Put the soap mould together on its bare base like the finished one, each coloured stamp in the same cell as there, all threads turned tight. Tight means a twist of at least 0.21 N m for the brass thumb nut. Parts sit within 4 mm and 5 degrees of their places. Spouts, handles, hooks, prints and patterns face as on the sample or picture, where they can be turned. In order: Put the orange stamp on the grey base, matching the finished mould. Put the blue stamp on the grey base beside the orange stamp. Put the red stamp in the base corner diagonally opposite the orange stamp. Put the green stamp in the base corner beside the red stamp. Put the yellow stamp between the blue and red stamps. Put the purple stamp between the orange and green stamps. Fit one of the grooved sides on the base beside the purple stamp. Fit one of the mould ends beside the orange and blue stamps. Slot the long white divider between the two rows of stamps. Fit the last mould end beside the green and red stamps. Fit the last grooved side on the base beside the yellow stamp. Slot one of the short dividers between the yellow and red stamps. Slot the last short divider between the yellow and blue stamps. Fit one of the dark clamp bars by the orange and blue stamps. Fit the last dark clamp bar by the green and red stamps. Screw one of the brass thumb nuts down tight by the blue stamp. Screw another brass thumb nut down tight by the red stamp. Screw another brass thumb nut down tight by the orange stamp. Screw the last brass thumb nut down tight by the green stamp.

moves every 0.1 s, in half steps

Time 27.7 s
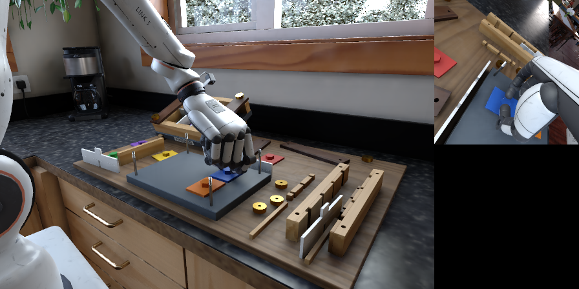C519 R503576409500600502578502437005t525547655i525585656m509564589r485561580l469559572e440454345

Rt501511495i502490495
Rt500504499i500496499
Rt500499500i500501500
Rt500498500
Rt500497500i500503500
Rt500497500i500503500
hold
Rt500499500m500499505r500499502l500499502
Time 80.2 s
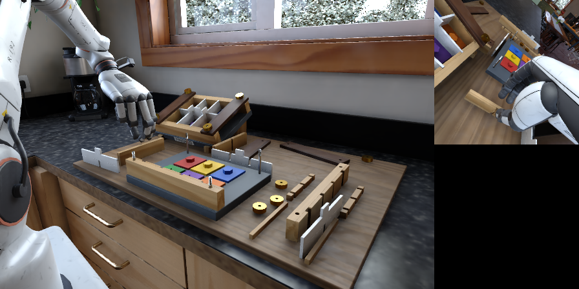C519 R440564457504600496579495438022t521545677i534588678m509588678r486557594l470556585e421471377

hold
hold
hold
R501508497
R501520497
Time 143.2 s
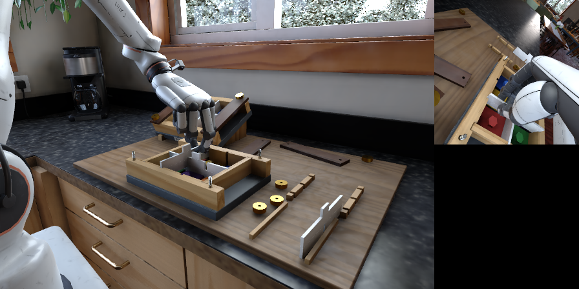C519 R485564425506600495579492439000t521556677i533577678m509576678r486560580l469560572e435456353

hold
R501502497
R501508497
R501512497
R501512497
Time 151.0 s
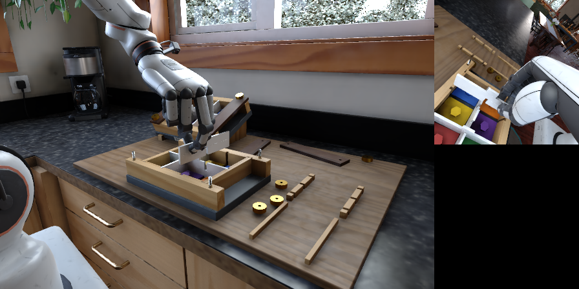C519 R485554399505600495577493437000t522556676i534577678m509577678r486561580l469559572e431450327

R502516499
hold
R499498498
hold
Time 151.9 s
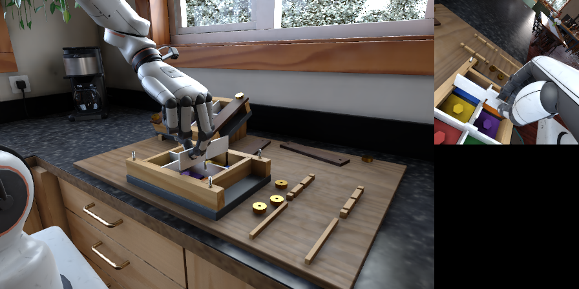C519 R485556400507600496578493438000t522556676i534577678m509577678r486561580l469559572e431450328

R498512497
R499510498501500497500
R502508499
R502504499
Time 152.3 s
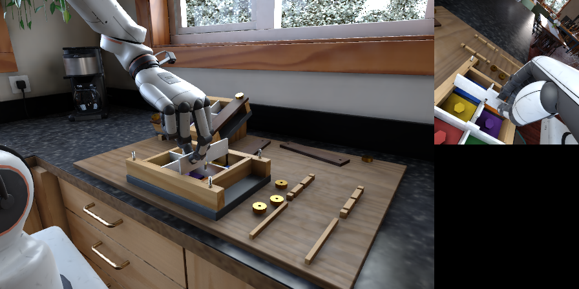C519 R485559400509600497578491438000t522556676i534577678m509577678r486561580l469559572e431450328

hold
hold
R499506498
R499514498
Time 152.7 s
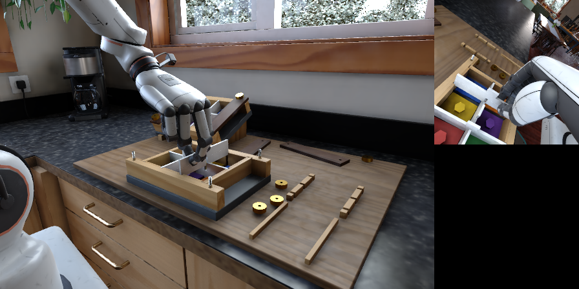C519 R484560400509600497578491438000t522556676i534577678m509577678r486561580l469559572e431450329

R501516497
R502516499
R501514497
R501512497
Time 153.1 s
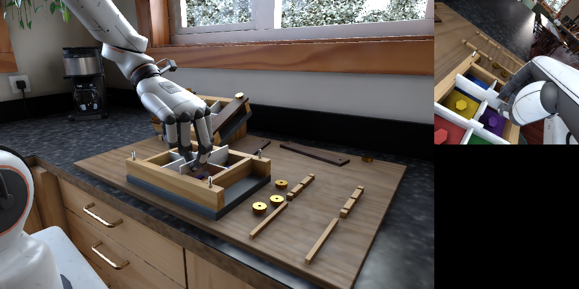C519 R485564400509600497578491438000t522556676i534577678m509577678r486561580l469559572e431450331

hold
hold
hold
R499504498
R499510498
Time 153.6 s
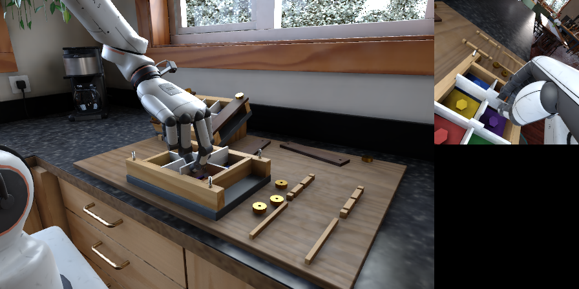C519 R485565400509600497578491438000t522556676i534577678m509577678r486561580l469559572e431450331

R501512497
R501512497
R502510499
R502508499i498490496
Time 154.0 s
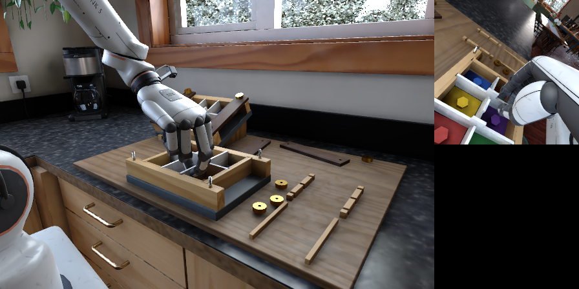C519 R485567399509600497578491438000t522556676i534577678m509577678r486561580l469559572e432450333

hold
hold
hold
R499500498t501513495i498493497m500494497
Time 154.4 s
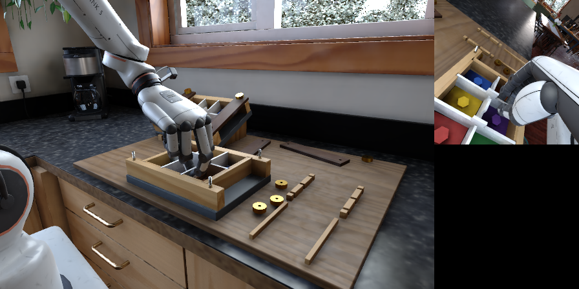C519 R485568399509600497578491438000t522556676i534577678m509577678r486561580l469559572e432450333

Rt500505499i499498499m500498499
Rt500499500i500501500m500501500
Rt500499500i500501500m500501500
Rt500498500i500502500m500502500
Rt500498500i500502500m500502500
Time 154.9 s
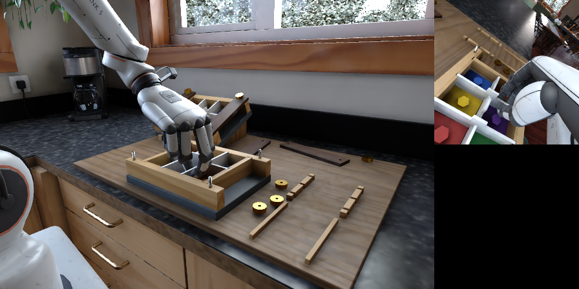C519 R484568399509600497578491438004t521554677i534579678m509579678r486561580l469559572e432450333

Rt500496500i500504500m500504500
Rt500497500i500503500m500504500r500499502l500499502
Rr500500505l500500504
Rr500499506l500498504
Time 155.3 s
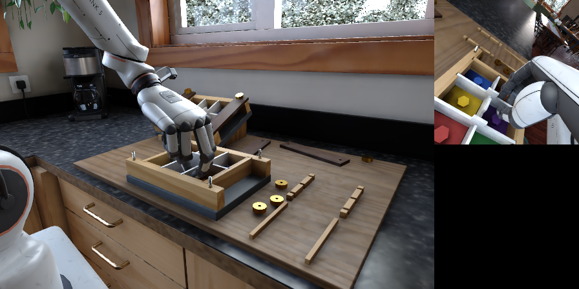C519 R484568399509600497578491438011t521551677i534583678m509583678r486561582l469559574e432450333

R502496499r500499504l500499503
R502488499r500496506l502497505
R502476499r500497505
R503456501500498500500r500498506l501498504
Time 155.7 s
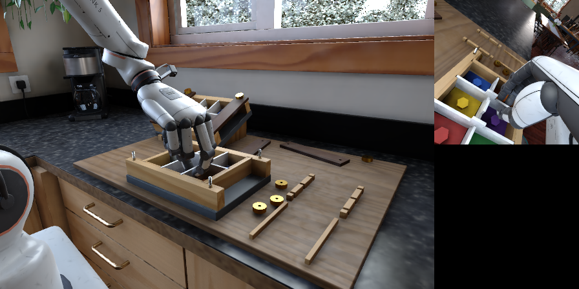C519 R485566400509600497578491438011t521550677i534583678m509583678r486557589l470556580e431450332

R506440506500496500500l500500503
R514442522501490502500r500500503
R525454541501482502500l500500502
R540482560498474501500l501500502
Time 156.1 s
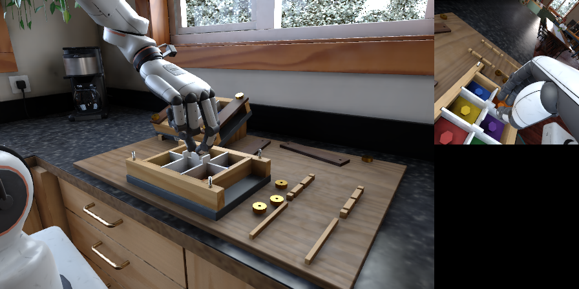C519 R488554405508600499583492444011t521550677i534583678m509583678r486557593l469556583e431450328

R551504579498466501500
R556518590499462503500
R558520593501458502500
R558522593503458501500
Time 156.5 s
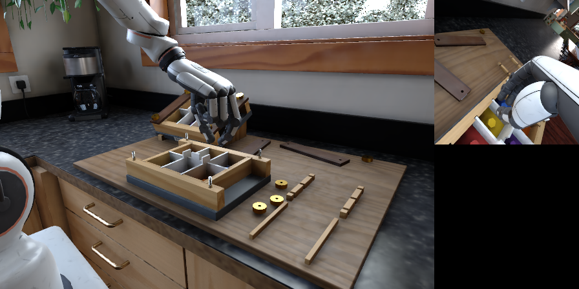C519 R499557423506600498595494468011t521550677i534583678m509583678r486557594l470555585e435452339

R560522597503458501500
R560524597503458501500
R558522593503458501500
R556520590503460501500
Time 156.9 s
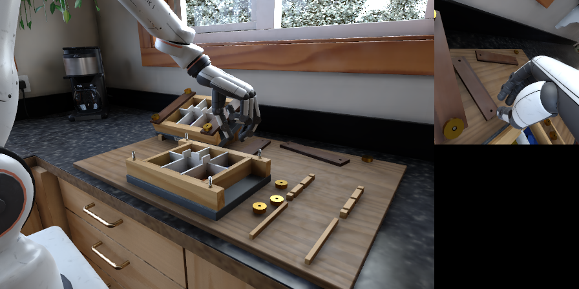C519 R512562444504600499600496499011t521550677i534583678m509583678r486557594l470555585e442457352

R552520583504462500500
R543526570503468498500
R531528549503478498500
R516528525504488500500
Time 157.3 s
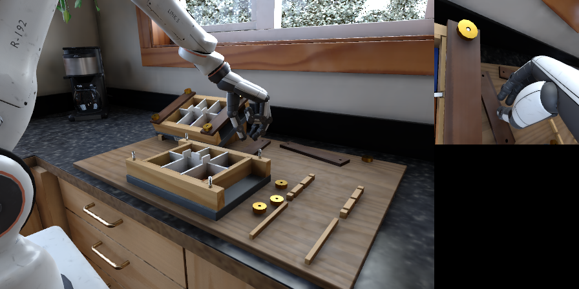C519 R521568459503600499597497522011t521550677i534583678m509583678r486557594l470555585e448462361

R504522507
R499514498
hold
hold
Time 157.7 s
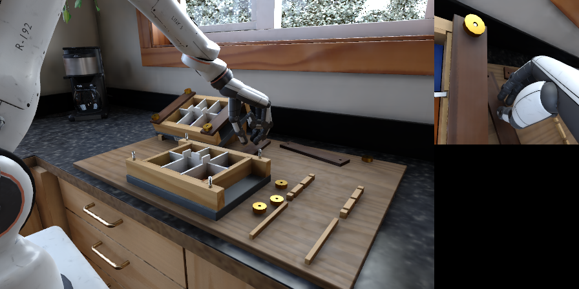C519 R522572461503600500597497524012t521550677i534583678m509583678r486557594l470555585e449463363

hold
R501504497
R501510497
R501514497
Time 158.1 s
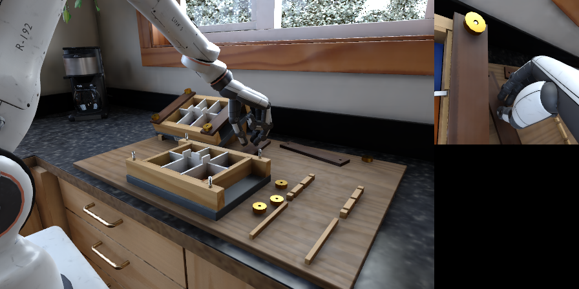C519 R522573461503600501597497524012t521550677i534583678m509583678r486557594l470555585e449464363

R501514497
R501512497
R501508497
R501508497
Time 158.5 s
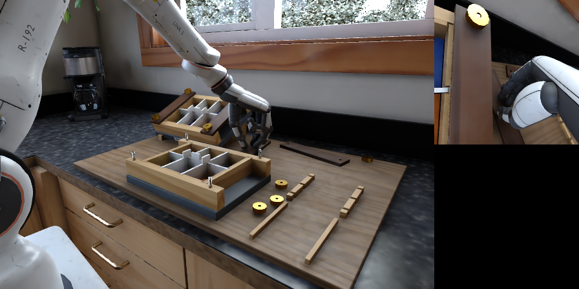C519 R522575461503600501597496524012t521550676i534583678m509583678r486557594l470555585e450464364

R501510494t500499500
R506510487
R510510478499500498500
R513510471
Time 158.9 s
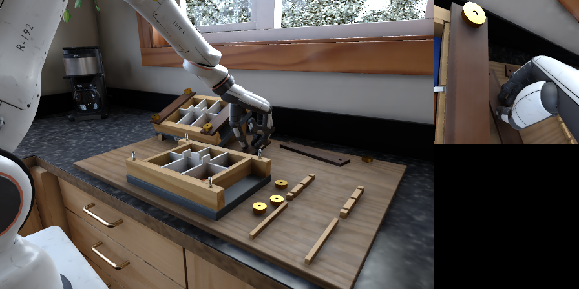C519 R523575459503600501597496524012t524550676i534583678m509583678r486557594l470555585e450464363

R513508471
R509500480t496499501
R503492489t495498501
R500484496
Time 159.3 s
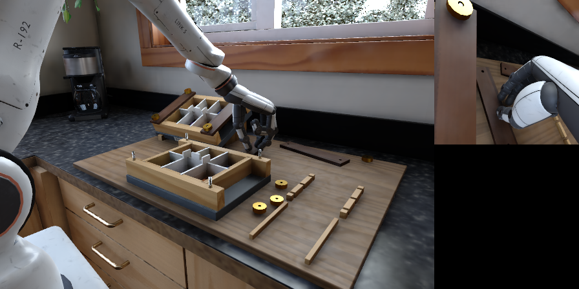C519 R525575456504600501597496524012t521550677i534583678m509583678r486557594l470555585e450463361

R499478498
R499482498t501501500
hold
hold
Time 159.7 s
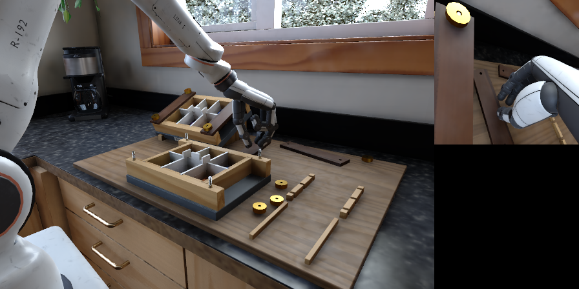C519 R525572456504600501597496524012t521550677i534583678m509583678r486557594l470555585e450462360

hold
R496498498503492501500
R491498501507482503500
R483498503509470506500
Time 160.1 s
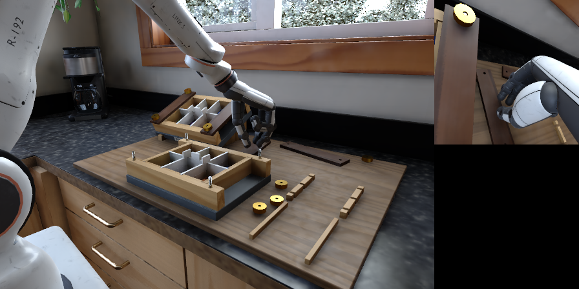C519 R523572457502600503595497532012t521550677i534583678m509583678r486557594l470555585e449461358

R476498508511460507500
R476498508512462509500
R483496506510468508500
R484496505510470508500
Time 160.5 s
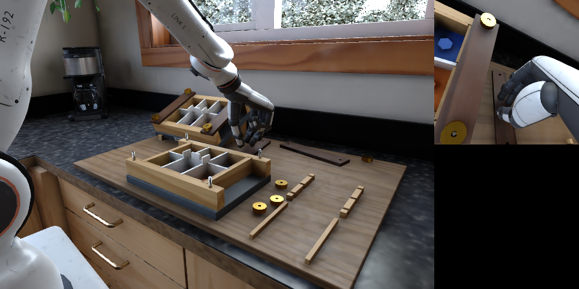C519 R519572459495599510583499556012t521550677i534583678m509583678r486557594l470555585e449459353

R486498504508472509500
R488498503507476507500
R489496505506478506500
R489498505507478507500
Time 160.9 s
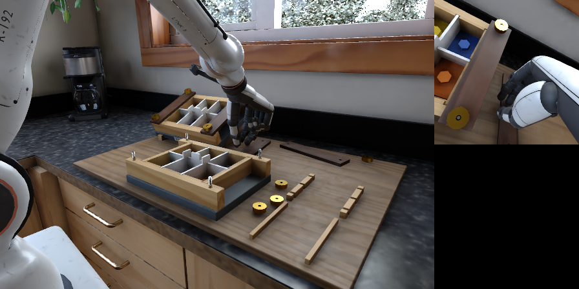C519 R516572461488599512571500570012t521550677i534583678m509583678r486557594l470555585e451459352

R489498505505476508500
R487498506505474508500
R485498507506474510500
R486502508505476508500
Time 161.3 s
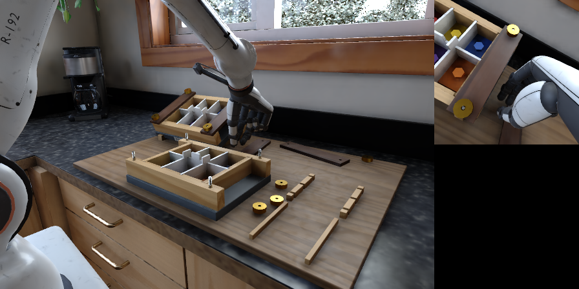C519 R512573463480597513557501582012t521550677i534583678m509583678r486557594l470555585e454460352

R492510505504484507500
R496518500503492505500
R501520497
R506516494
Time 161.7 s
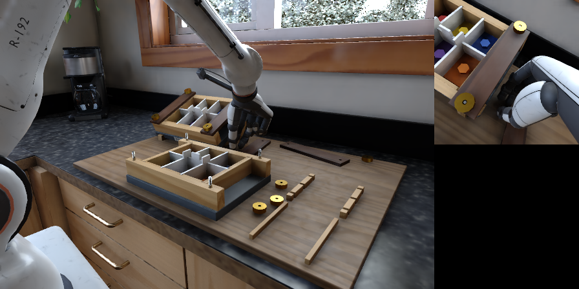C519 R512576463477597513552501585012t521550677i534583678m509583678r486557594l470555585e457462354

R513508490
R519500486
R521498485
R516492488
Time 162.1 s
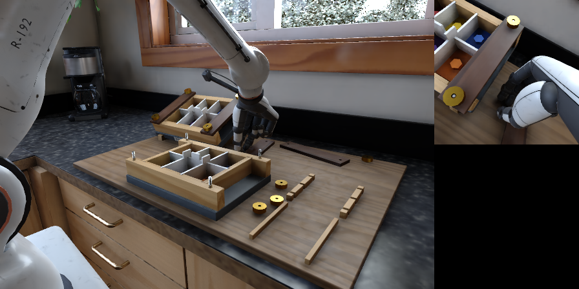C519 R516577461477596513552501585012t521550677i534583678m509583678r486557594l470555585e459462354

R507480493
R502470496
R499470498
R498478497
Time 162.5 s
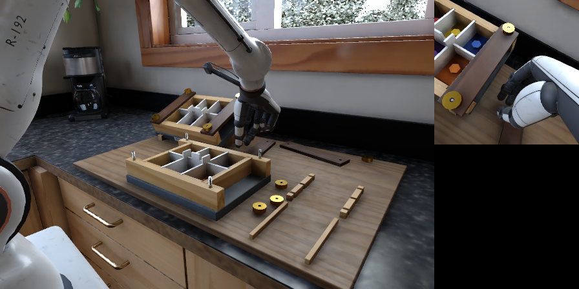C519 R516572460477596513552501585012t521550677i534583678m509583678r486557594l470555585e458461353

R499488498
hold
hold
hold
R499492498
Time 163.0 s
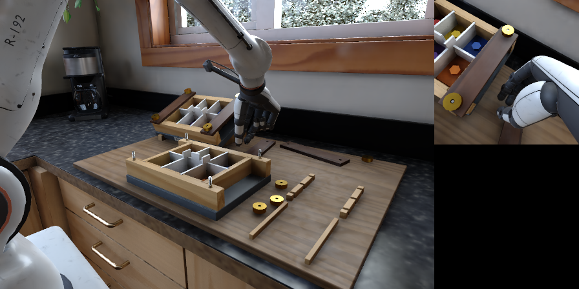C519 R516571460477596513552501585012t521550677i534583678m509583678r486557594l470555585e458461352

R499488498
hold
hold
hold
Rt501498500i500504501m500499499
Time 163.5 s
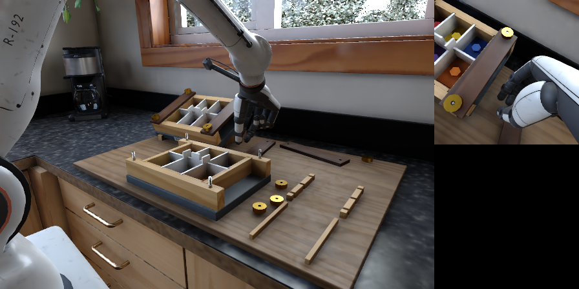C519 R516570461477596513552501585012t521550677i534583678m509583678r486557594l470555585e457461352

Rt500484503i499520505m499491492
Rt500462503i498541504m498476465
Rt500447500i494552499m499477442
Rt501452496i490545494m500491443
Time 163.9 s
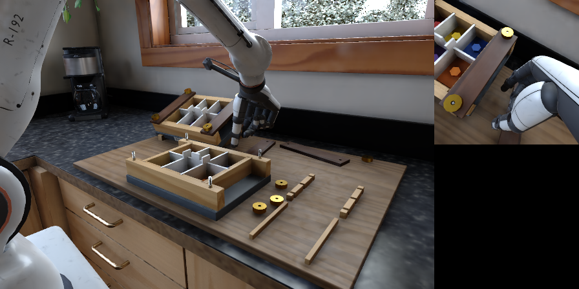C519 R516570461477596513552501585054t521516681i532622682m507560642r486557594l470555585e457461352

Rt501469495i490526494m502500466
Rm501502488
Rm501501495
hold
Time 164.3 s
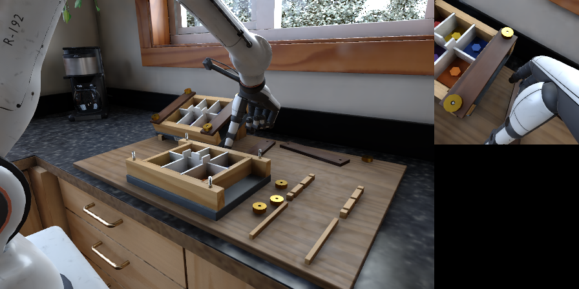C519 R516570460477596513552501585098t522485676i522648676m509561608r486557594l470555585e457461352

R499494498t499505501i499489502
R501484497500502500500t499511501i499484502
R502478496499510498500t500515501i500484501m500500499
R504478495498522497500t500512500i500489500
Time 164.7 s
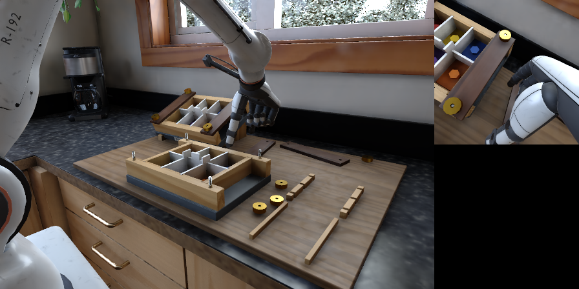C519 R517567460478597513555501584080t521496677i521632678m509562606r486557594l470555585e456460351

R502482496497532495500t500511500i500490500
R503484498497532495500t500512500i500488500
R505488497497530495500t500512500i500489500
R505490497497528495500t500511500i500489497
